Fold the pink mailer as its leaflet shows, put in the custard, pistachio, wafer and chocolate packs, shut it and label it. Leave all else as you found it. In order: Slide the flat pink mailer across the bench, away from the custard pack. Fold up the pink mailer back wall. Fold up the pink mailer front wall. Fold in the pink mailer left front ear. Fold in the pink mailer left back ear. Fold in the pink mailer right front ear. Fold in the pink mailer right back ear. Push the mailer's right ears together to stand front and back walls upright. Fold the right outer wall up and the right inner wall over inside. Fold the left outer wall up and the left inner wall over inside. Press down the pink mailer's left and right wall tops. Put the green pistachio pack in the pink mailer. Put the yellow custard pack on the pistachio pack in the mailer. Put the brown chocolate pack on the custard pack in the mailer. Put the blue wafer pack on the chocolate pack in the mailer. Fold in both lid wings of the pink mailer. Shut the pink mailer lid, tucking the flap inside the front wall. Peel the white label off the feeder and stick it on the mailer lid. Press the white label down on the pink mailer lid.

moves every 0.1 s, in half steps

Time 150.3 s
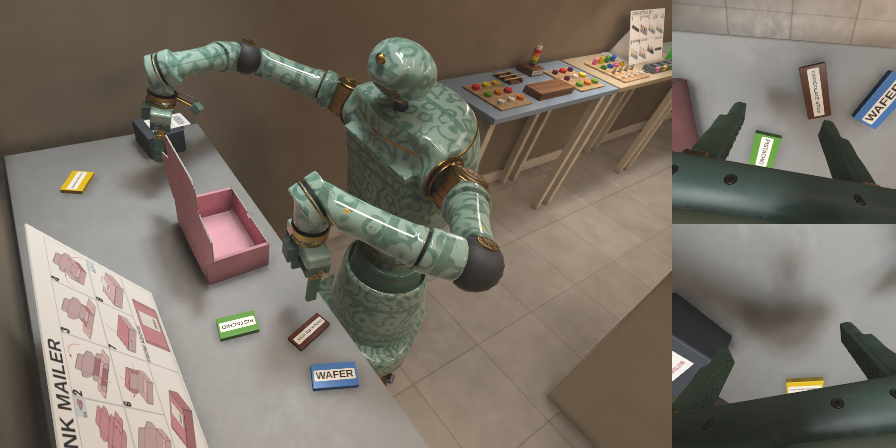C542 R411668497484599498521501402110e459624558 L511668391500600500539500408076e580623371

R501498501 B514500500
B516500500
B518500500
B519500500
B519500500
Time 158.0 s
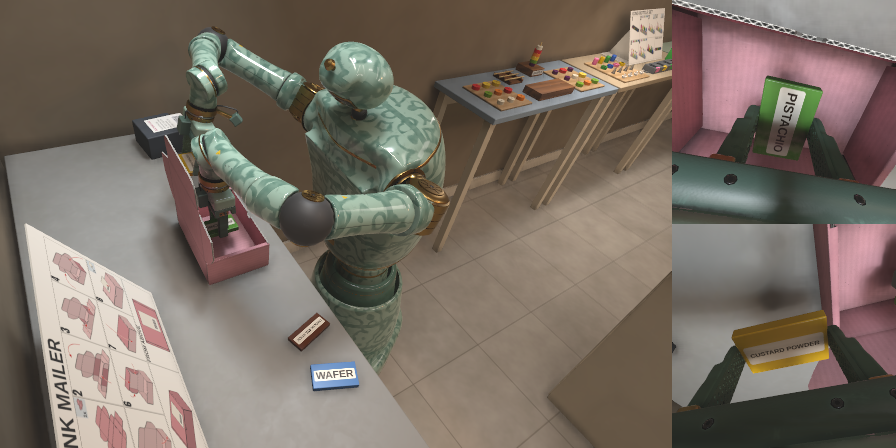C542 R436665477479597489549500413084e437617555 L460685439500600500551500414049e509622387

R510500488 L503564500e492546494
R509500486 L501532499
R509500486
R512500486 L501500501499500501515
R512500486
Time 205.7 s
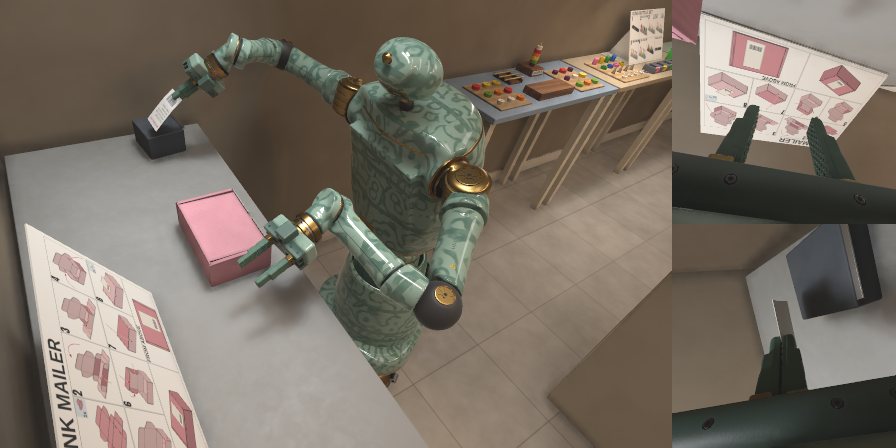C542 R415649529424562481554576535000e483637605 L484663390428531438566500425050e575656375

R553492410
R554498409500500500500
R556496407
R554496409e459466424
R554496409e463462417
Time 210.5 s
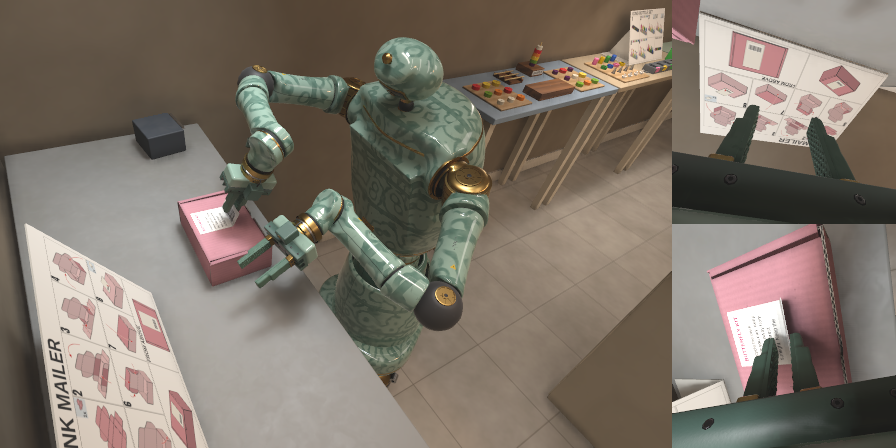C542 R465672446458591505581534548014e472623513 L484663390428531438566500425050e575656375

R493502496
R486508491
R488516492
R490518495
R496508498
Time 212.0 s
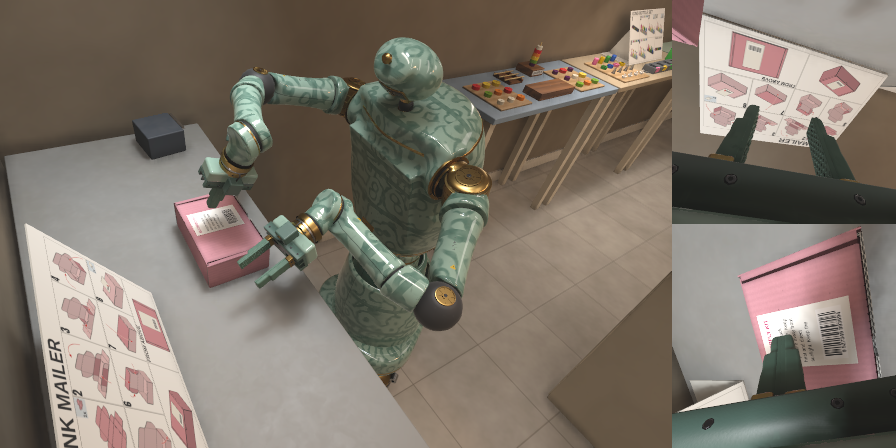C542 R454668442459591506581533548000e473624511 L484663390428531438566500425050e575656375

R460548480
R476544486
R493532496
R500518500
R501510501
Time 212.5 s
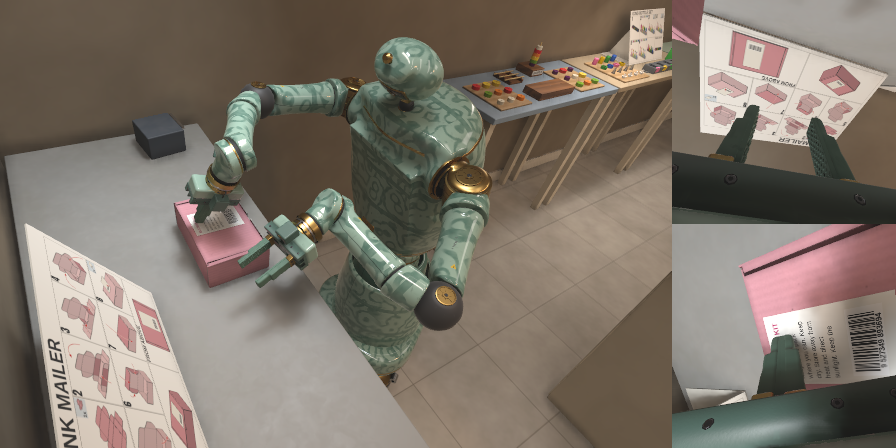C542 R448676439458591505581534548000e473631508 L484663390428531438566500425050e575656375

hold
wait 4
L499498501
hold
hold
hold
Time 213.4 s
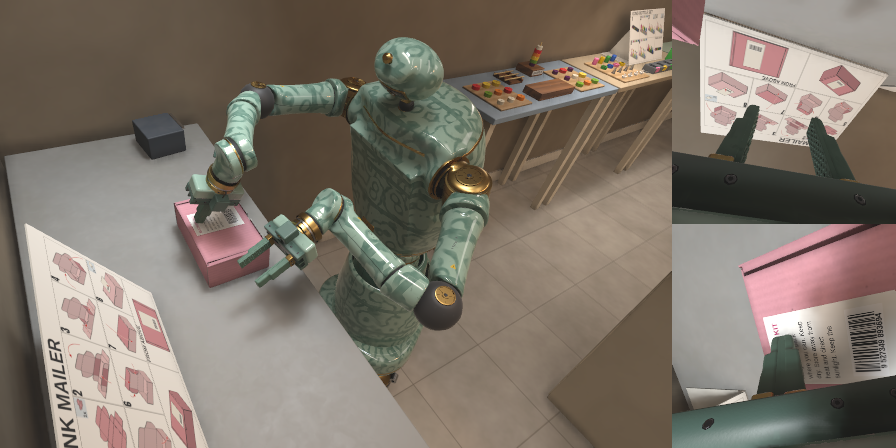C542 R448676439458591505581535548000e473631509 L484663390428531438566500425050e575656375

R511496506
R522486512
R532486520 L500498500
R537494523
R525512515
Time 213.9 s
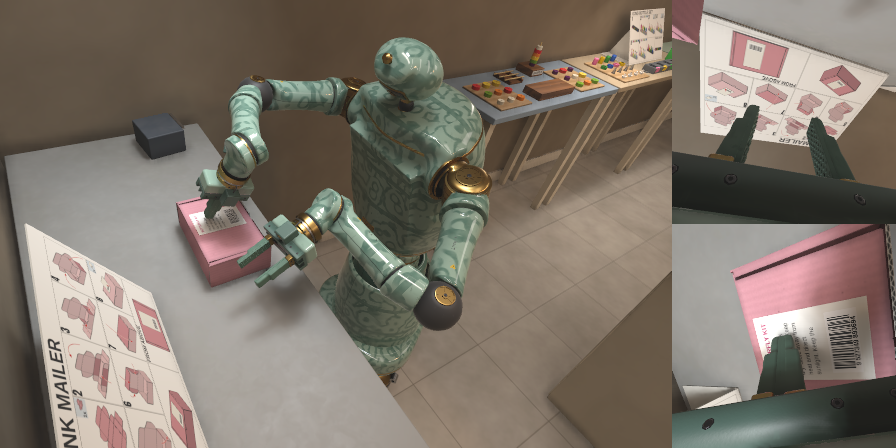C542 R454675443458591505581534548000e471628512 L484663390428531438566500425050e574656375

R510524505
R501518501
R501508501
R512498508 L500500500
R525488515e497490508
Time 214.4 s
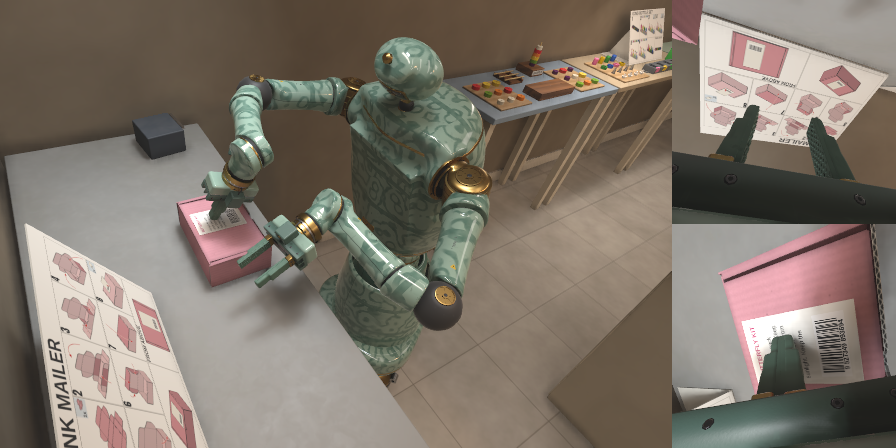C542 R456676444458591505581534548000e471628513 L484663390428531438566500425050e575656375

R536484524500500500500
R541492527
R528512518
R508524506
R501520501
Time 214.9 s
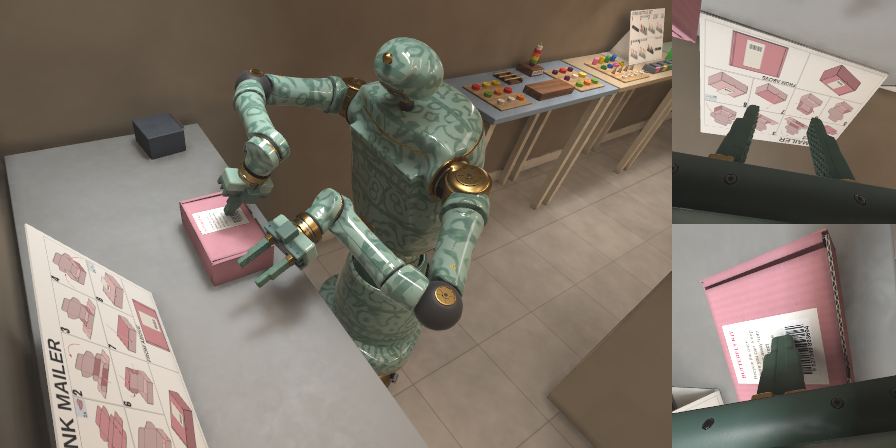C542 R463677448458591505580535548000e469627516 L484663390428531438566500425050e575656375

hold
hold
R500496500
R503480500501500499520
R507446499
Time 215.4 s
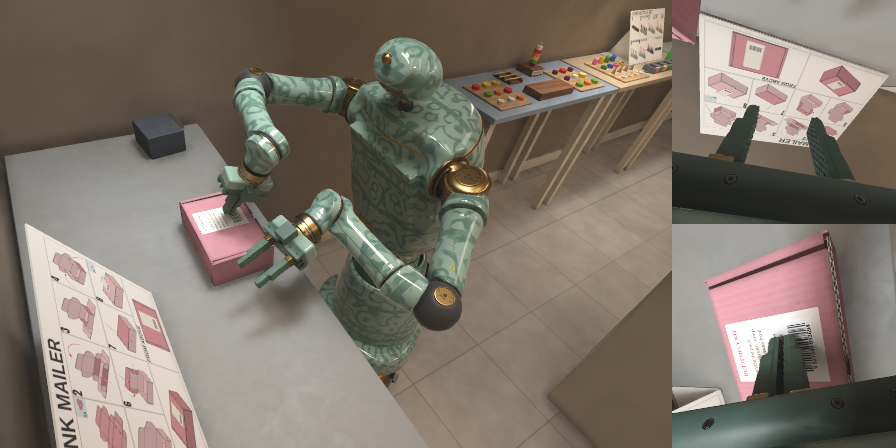C542 R464674448459591505581534548018e470625516 L484663390428531438566500425050e574656375

R514416501500500500537
R517404501
R516406499500500500520
R516408499
R516412499e528450495
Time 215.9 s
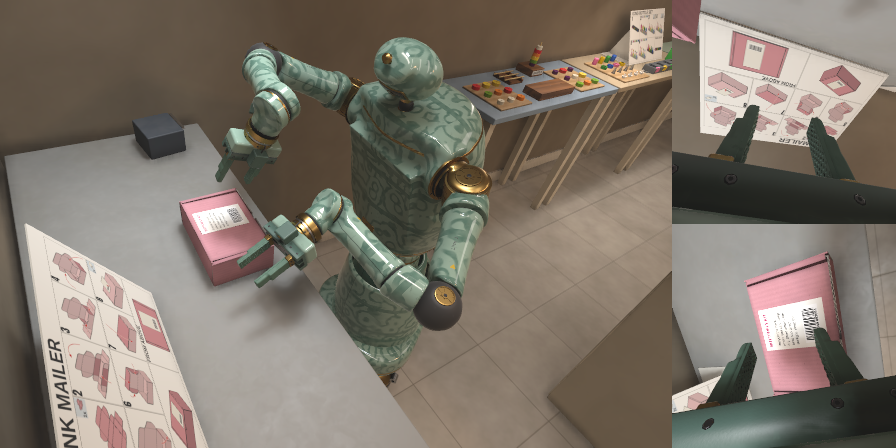C542 R467649448458591505581534548060e476609516 L484663390428531438566500425050e575656375

R511446500
R504484502
hold
R500500500
hold
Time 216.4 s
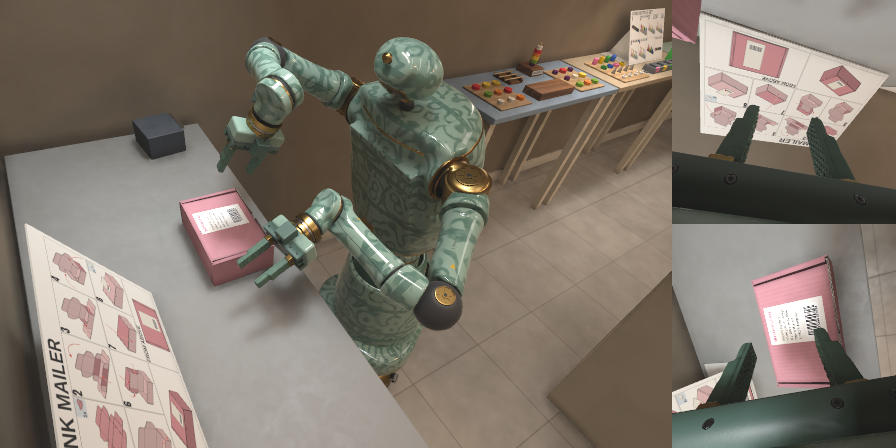C542 R468644448458591505581534548060e478605515 L484663390428531438566500425050e575656375

hold
hold
L501498501
hold
hold
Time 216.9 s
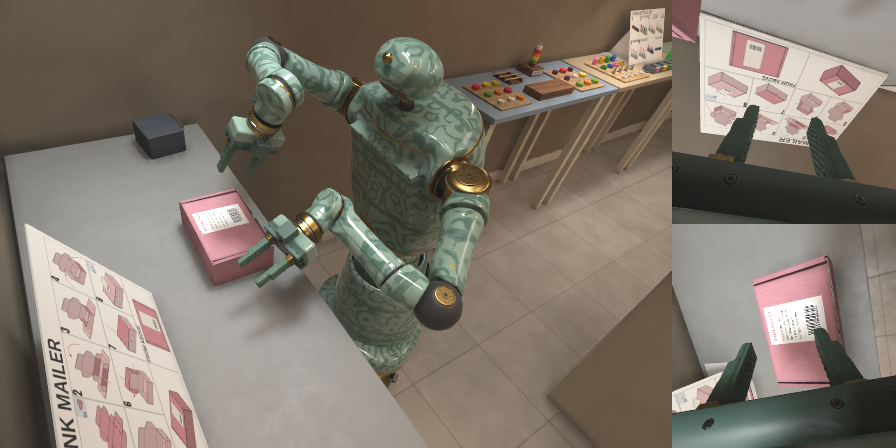C542 R468644448458591505581534548060e478605515 L484663390428531438566500425050e575656375

hold
hold
hold
hold
hold
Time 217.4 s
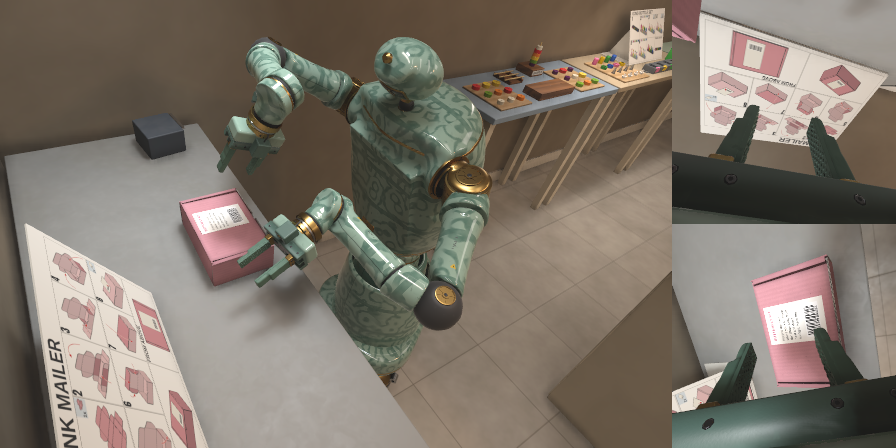C542 R468644448458591505581534548060e478605515 L484663390428531438566500425050e575656375

done
